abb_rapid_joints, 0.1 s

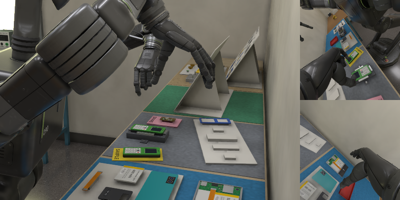R joints 136 31 -83 110 92 -97 79, 431 -70 293, 0 0 -100, 100 0 0, 96, tips 15 -12 123, 21 106 124, 4 106 125, -13 107 122, -28 104 102. L joints 91 82 -58 118 134 -92 -56, 316 286 159, 0 -1 -100, 21 98 -1, 39, tips 15 -9 116, 15 -84 116, 6 -43 74, -10 -40 66, -22 -39 59. Torso joints 186. Base. Camera 409 -869 500, -6 95 -30, 100 6 2
T_ROB_R: MoveAbsJ [135.9,31.3,-82.5,109.8,92.5,-97.1,78.7], vmax, fine, tool0;
T_ROB_R: g_MoveTo 96.0;
T_ROB_R: Set_thumb [15.0,-12.0,123.1];
T_ROB_R: Set_index [21.1,105.6,124.2];
T_ROB_R: Set_middle [4.0,106.3,125.3];
T_ROB_R: Set_ring [-12.5,106.7,121.6];
T_ROB_R: Set_little [-28.1,104.3,102.2];
T_ROB_L: MoveAbsJ [91.4,81.6,-57.9,118.2,134.2,-92.3,-56.5], vmax, fine, tool0;
T_ROB_L: g_MoveTo 39.4;
T_ROB_L: Set_thumb [15.1,-9.5,115.5];
T_ROB_L: Set_index [14.8,-84.3,116.3];
T_ROB_L: Set_middle [6.3,-43.4,73.8];
T_ROB_L: Set_ring [-10.2,-40.0,66.4];
T_ROB_L: Set_little [-21.6,-38.6,59.4];
Set_torso [185.9];
Set_base [0.0,0.0,0.0];

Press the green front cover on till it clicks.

Stop;
